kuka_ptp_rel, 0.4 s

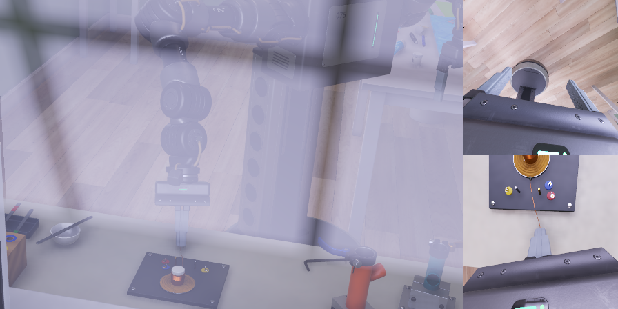R joints -31 107 -5 85 -33 3 -52, 449 -742 757, 37 -21 -91, -50 -87 0, 0. L joints 138 -14 -132 77 -43 57 -172, 526 -44 999, 0 0 -100, 0 -100 0, 110. Torso joints 577. Camera 1580 -1496 1604, -72 55 -43, 58 81 8

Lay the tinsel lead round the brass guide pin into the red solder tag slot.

R: PTP_REL {A1 4.90, A2 -0.26, A3 -4.13, A4 -1.92, A5 0.02, A6 3.51, A7 -4.85}
R: GRIP(2.6)
L: PTP_REL {A1 -0.05, A2 -0.06, A3 -0.07, A4 -0.12, A5 0.01, A6 0.07, A7 -0.04}
